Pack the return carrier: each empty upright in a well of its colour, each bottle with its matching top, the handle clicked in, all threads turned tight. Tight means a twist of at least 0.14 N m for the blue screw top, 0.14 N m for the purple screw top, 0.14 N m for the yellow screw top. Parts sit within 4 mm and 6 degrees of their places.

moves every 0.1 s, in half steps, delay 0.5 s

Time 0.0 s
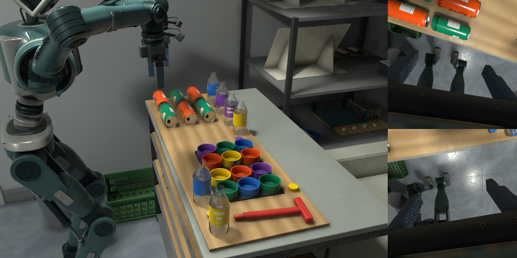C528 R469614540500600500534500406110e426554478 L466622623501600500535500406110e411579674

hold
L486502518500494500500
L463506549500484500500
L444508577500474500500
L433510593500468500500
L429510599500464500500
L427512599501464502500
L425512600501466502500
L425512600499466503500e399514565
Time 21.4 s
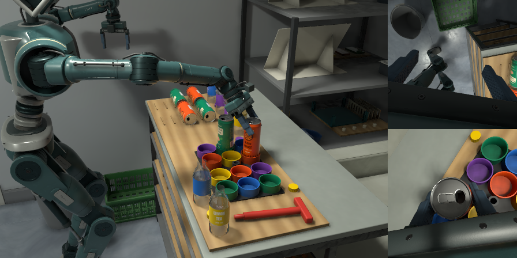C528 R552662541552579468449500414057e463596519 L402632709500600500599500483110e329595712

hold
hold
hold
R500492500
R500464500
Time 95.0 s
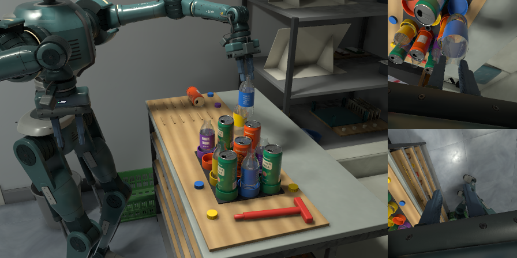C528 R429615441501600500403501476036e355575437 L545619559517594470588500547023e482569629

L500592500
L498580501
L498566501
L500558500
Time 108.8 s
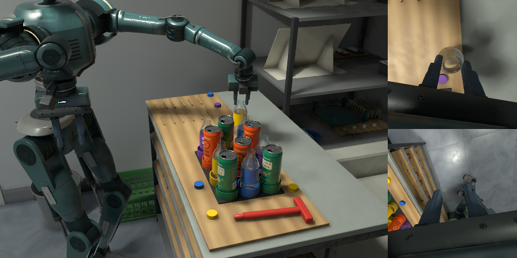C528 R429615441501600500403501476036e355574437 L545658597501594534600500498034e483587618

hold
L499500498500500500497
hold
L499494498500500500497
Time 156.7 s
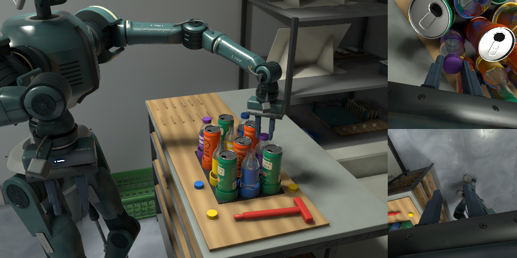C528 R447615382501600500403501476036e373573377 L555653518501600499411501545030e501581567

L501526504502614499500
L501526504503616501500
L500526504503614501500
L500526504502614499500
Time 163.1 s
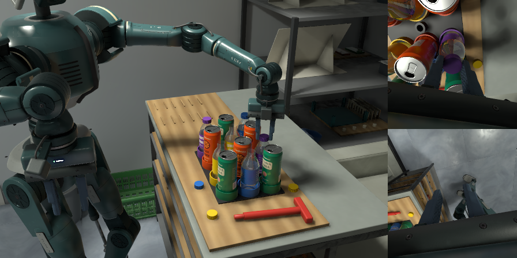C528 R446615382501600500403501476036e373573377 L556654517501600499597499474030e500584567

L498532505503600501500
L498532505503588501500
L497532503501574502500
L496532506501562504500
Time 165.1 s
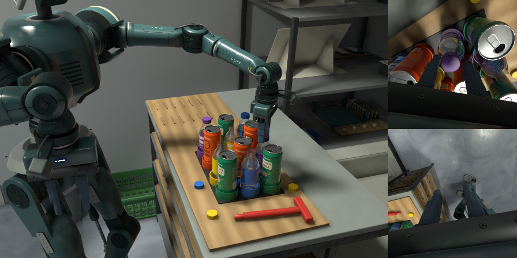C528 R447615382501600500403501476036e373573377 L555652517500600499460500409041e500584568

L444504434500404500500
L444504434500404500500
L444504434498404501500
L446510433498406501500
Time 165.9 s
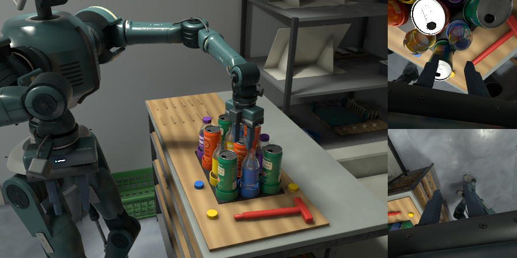C528 R447615382501600500403501476036e373574377 L534646492501600500570500429044e501579559

L458614448499428498500
L462600457499438498500
L470576467498450501500
L486542482498472501500
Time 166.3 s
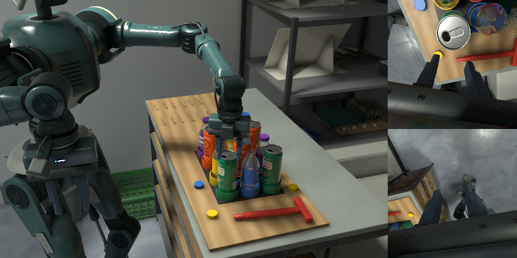C528 R447615382501600500403501476036e373574377 L523652479500600500599499486044e500581549

hold
L500500500
hold
L500504500
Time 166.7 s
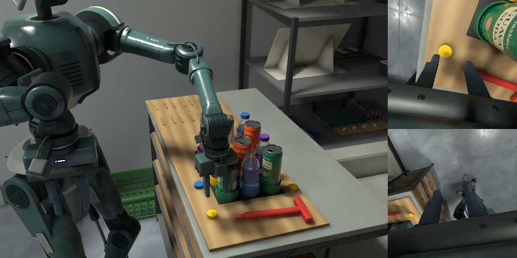C528 R447615382501600500403501476036e373574377 L514674469500600500593500537044e495594537

L501526502
L499548503
L499552503
L500540500499500498496
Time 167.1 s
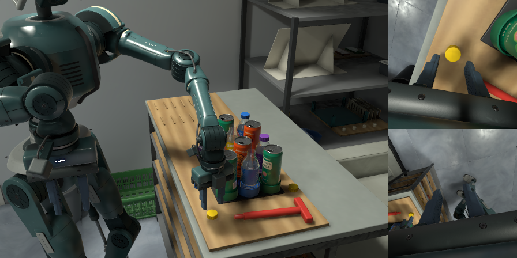C528 R447615382501600500403501476036e373574377 L512680466500600499588500548044e493598534

L500522500
L500508500500500500496
L500500500500500500496
L500500500500500500496
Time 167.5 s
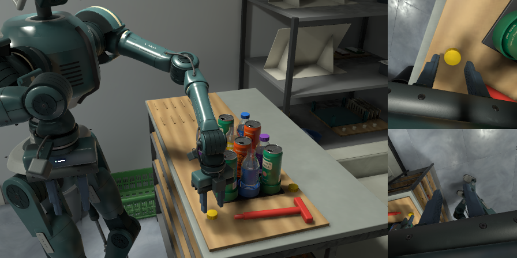C528 R447615382501600500403501476036e373574377 L512684466500600499588501548044e492601533

L500500500500500500496
L501500502500498500496
L500500500500500500496
hold
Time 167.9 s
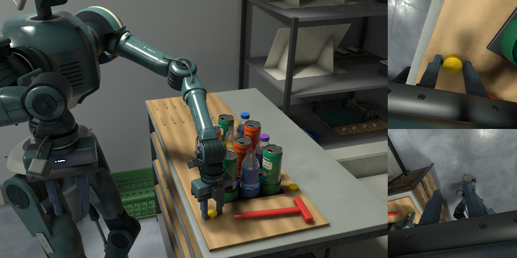C528 R447615382501600500403501476036e373574377 L512690467500600499588500548038e490604532

L500500500500500500496
L500494500500498500500
L502460506500494500505
L502420512500486500500e530442527
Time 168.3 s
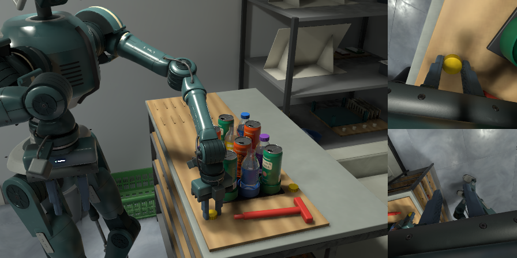C528 R447615382501600500403501476036e373574377 L512690467500600499588500548031e490604532

L504390522500474500500
L505380530501462502500
L508378538501452502500
L509380544501446502500
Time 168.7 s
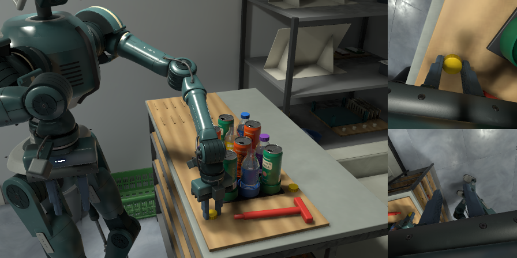C528 R447615382501600500403501476036e373574377 L512690467500600499588500548030e490604532

L509398550501438502500
L511424556501430502500
L514454563502422499500
L514476570502414499500
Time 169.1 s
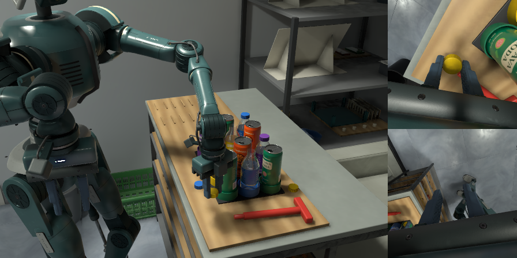C528 R447615382501600500403501476036e373573377 L513669471501600499578500563030e497590541

L514488574500410500500
L514490574501410502500
L513490572501410502500
L514490570500414500500e491482564
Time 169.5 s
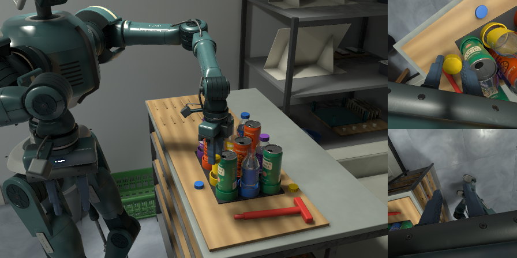C528 R447615382501600500403501476036e373574377 L515648481500600499544501590030e500577553

L512492560500426500500
L509494546500442500500
L505496524500468500500
L501500508500488500500
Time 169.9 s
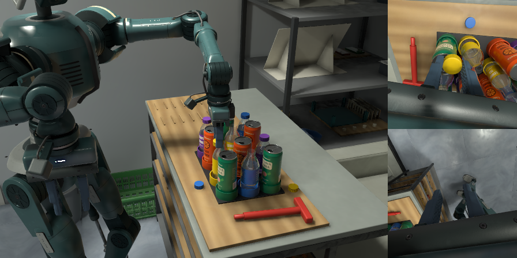C528 R447615382501600500403501476036e373574377 L518644496501600499483501599030e500574568

L500500500
hold
hold
hold
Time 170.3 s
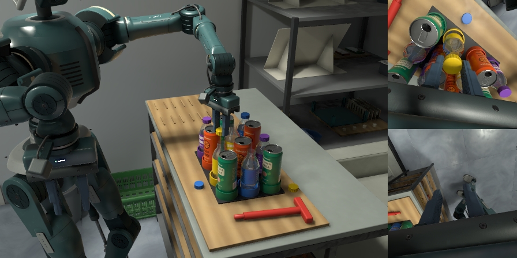C528 R447615382501600500403501476036e373574377 L520642508501600499435501576030e499571579

L499500498
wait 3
L502522499
L502544499
L503548501
L503536501
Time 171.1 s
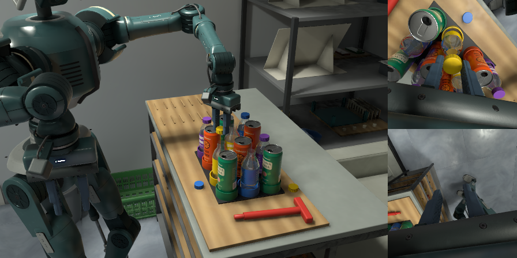C528 R447615382501600500403501476036e373574377 L520642509501600499431501572030e498571580

L500528500
L500524500
L500516500
hold
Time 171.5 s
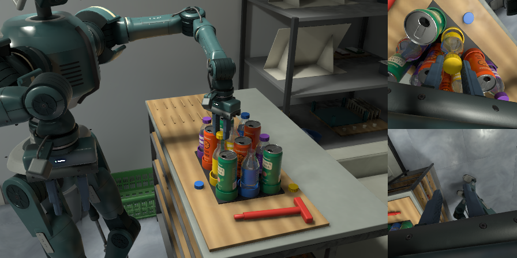C528 R447615382501600500403501476036e373574377 L521648509501600499431501572030e499573579

hold
L501512502501528502490
L499518503501556502500
L500522504500584500500
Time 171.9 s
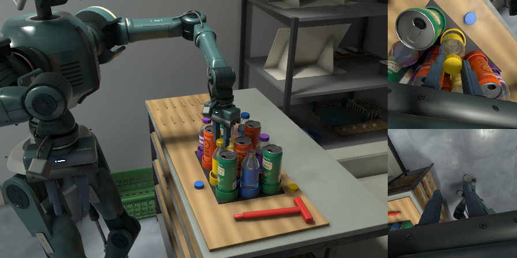C528 R447615382501600500403501476036e373574377 L521653509501600499431501572030e499577578

L500526504500602500500e500510500
L500526504501614502500e500506500
L500526504501616502500e500508500
L500526504501614502500e500510500
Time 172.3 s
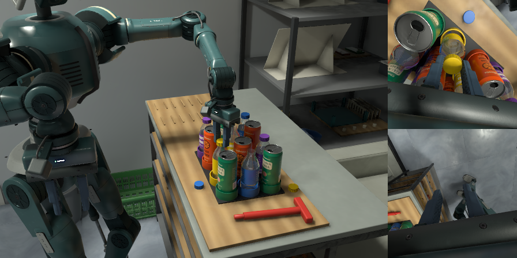C528 R447615382501600500403501476036e373574377 L521653509500600499440501580030e499577578

L501526504500614500500
L501526504500614500500
L501526504501614502500
L501526504503614501500
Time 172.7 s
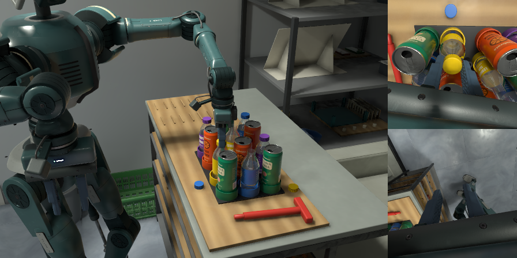C528 R446615382501600500403501476036e373573377 L521653509501600499508501600030e499577578

L499526503502616499500
L499526503500614500500e502508499
L499526503501614502500e501506497
L499526503503614501500e500508496
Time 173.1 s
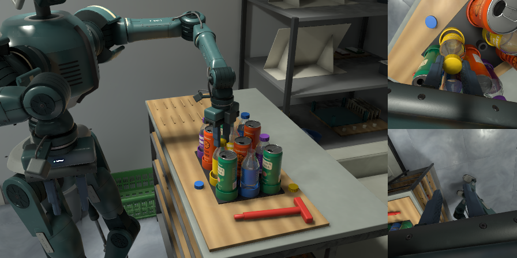C528 R446615382501600500403501476036e373573377 L521653509501600499577500563030e499577578

L499526503502614499500e501510497
L499526503500614500500e501512497
L499526503501616502500e501510497
L499526503501616502500
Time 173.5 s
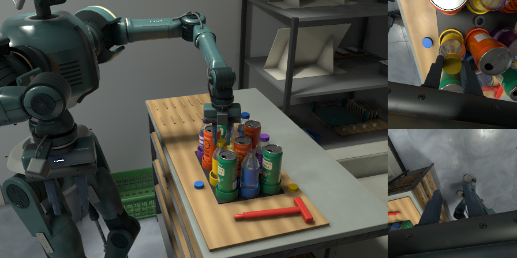C528 R446615382501600500403501476036e373573377 L521653509501600499599499488030e499578578

L499526503500616500500
L499526503500614500500
L497526503500614500500
L497524503501614502500
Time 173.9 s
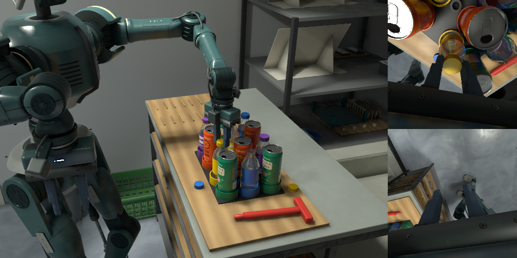C528 R446615382501600500403501476036e373574377 L521654509501600499560499420030e499578578

L496522501501610502500e502506495
L498514501501592502500e500500496
L498508501501568502511
L498506501501538502500
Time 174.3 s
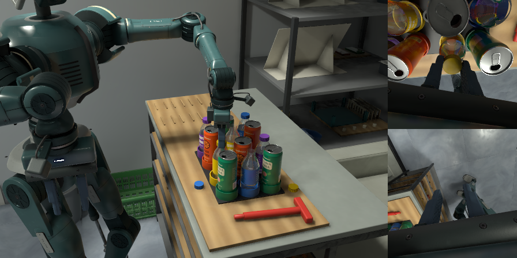C528 R446615382501600500403501476036e373573377 L521654509501600499483499401030e499578578

hold
hold
L499498498499496498500
L499500498499468498500
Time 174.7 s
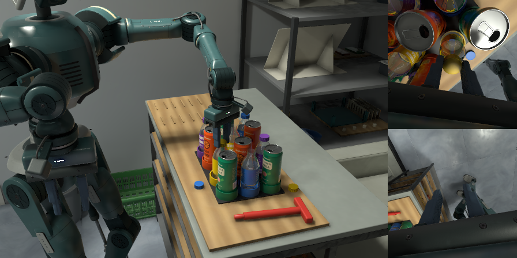C528 R447615382501600500403501476036e373574377 L521654509501600499423500436030e499578578

L500500500500436500500
L501500502500408500500
L501500502500390500500
L500500500500382500500e500492496
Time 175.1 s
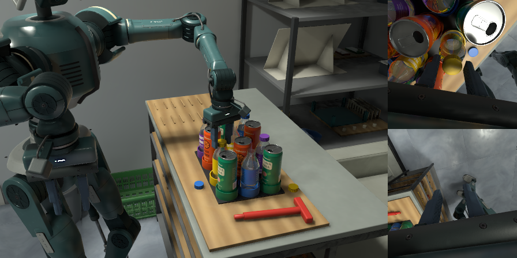C528 R447615382501600500403501476036e373574377 L521654509500600499417500444041e499578578

L500500500500382500500
L502498499500382500500
L500498500500382500500
L500500500500382500500
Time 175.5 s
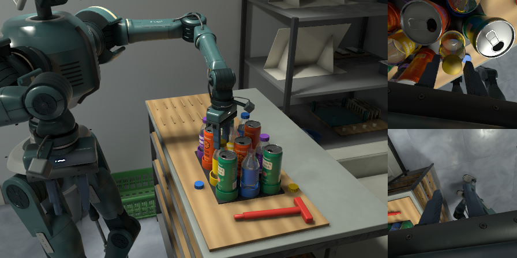C528 R447615382501600500403501476036e373574377 L521654509501600499454500411041e499578578

L500500500500382500500
L500500500500382500500
L500500500500382500500e500494500
L500500500500382500500
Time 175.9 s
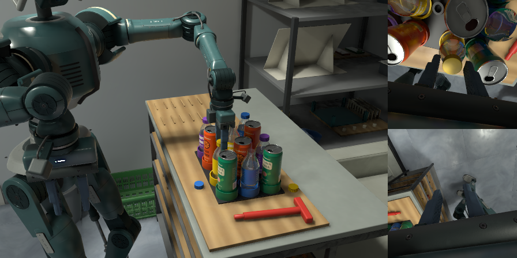C528 R447615382501600500403501476036e373574377 L521654509501600499536499407041e499577578

L499500498500384500500
L500502500500384500500
Re501500502 L500500500500382500500e499494498
L500498500500382500500
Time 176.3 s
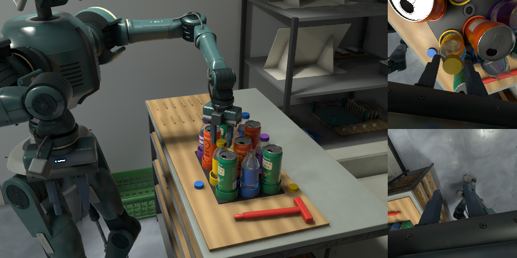C528 R447615382501600500403501476036e373574377 L521654509500600500594499465041e499578578

L499498498500388500500
L500498500500412500500
L501502502502440499460
L500500500502468499500
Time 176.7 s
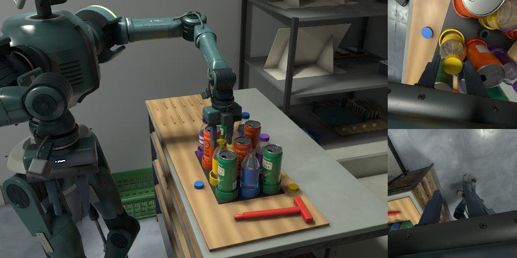C528 R447615382501600500403501476036e373573377 L521654509500600499589500547041e499577578

hold
L500500500
L500502500500504500500
L501510502500522500500
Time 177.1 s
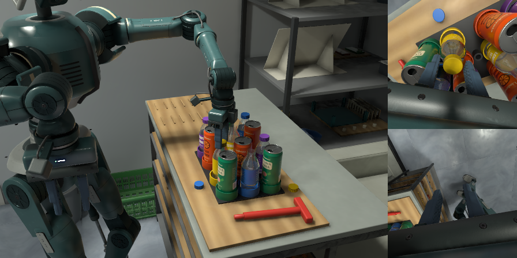C528 R447615382501600500403501476036e373573377 L521654509500600499537501593040e499576578

L499516503500546500500
L499522503500576500500
L498526505501598502500
L498528505501610502500e500510500
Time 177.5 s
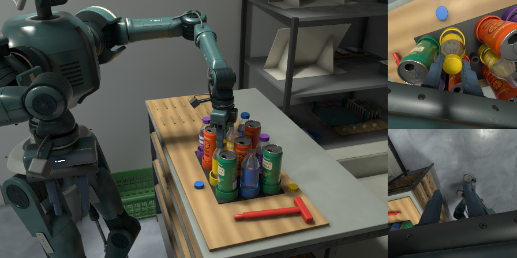C528 R447615382501600500403501476036e373573377 L521654509500600500528500596030e499576577

Re503506497 L498532505501612502500e502508499
L498532505501612502500
L498532505501612502500
L498532505501612502500
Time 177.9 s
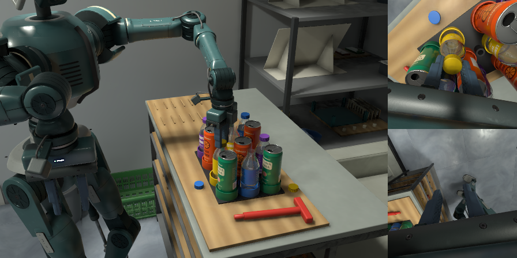C528 R447615382501600500403501476036e373573377 L521654509501600499563500578030e499577577

L498532505501612502500
L498532505503612501500
L498532505503612501500e501510497
L498532505501612502500e501510497
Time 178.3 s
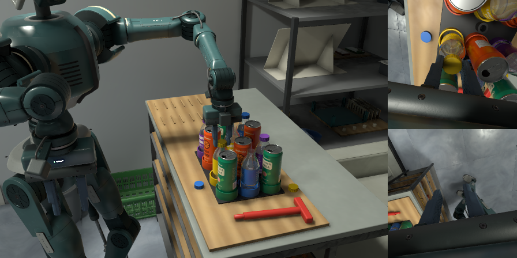C528 R446615382501600500403501476036e373574377 L521654509501600499599499510030e499577578

L498532505501612502500e501510497
L498532505503612501500
L496532506503612501500
L496532506501612502500
